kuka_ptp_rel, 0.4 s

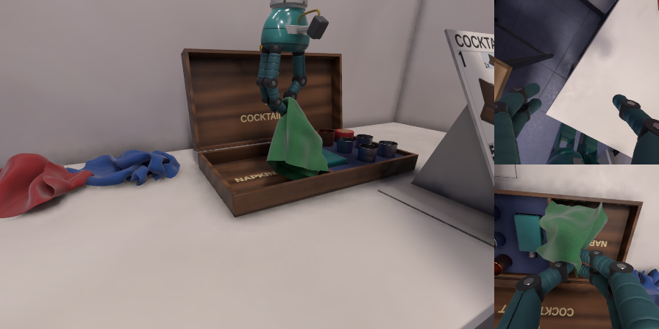R joints 112 60 -109 72 117 -75 -70, 570 -293 157, 4 0 -100, -11 99 0, 0, tips 0 -10 147, 12 7 147, -12 7 148. L joints 104 80 -90 110 -75 81 -12, 426 283 160, 0 1 -100, 49 -87 -1, 96, tips 0 57 146, 12 -56 146, -12 -56 147. Torso joints 482. Base. Head -26 22. Camera 192 -40 215, 84 -40 -37, -43 -90 0

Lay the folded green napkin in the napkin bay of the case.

R: PTP_REL {A1 -2.31, A2 -3.10, A3 1.31, A4 -1.39, A5 -1.43, A6 2.74, A7 -2.98}
L: GRIP(96.1)
